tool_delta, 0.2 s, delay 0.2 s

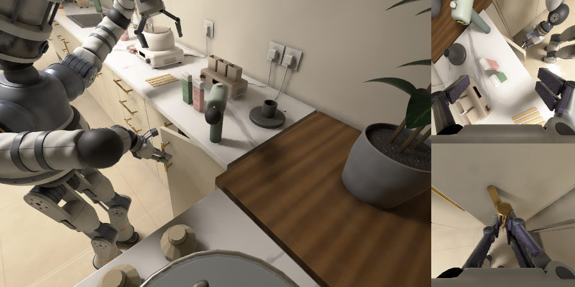R -180 641 629, 55 76 34, 54 -1 -84, 11. L -173 234 795, 32 90 -30, -95 30 -10, 120. Camera 1404, 3 66 75, 100 -5 0

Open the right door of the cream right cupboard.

R447556459508487490489 L500500500500500500500
